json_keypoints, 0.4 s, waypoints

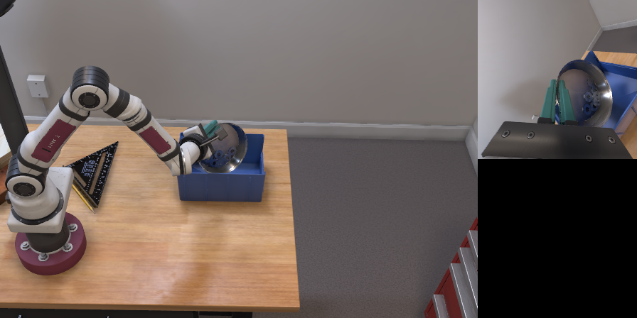R 410 245 209, 30 87 -40, 45 -49 -75, 5. Camera 441 -859 1316, 2 67 -74, 100 0 3
{"arm": {"points": [374.4, 141.0, 256.7, 404.3, 251.4, 218.4, 415.4, 239.2, 199.9]}}

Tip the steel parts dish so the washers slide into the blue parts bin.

{"arm": {"points": [383.1, 112.1, 216.6, 415.8, 226.7, 199.3, 421.9, 220.5, 181.2]}}
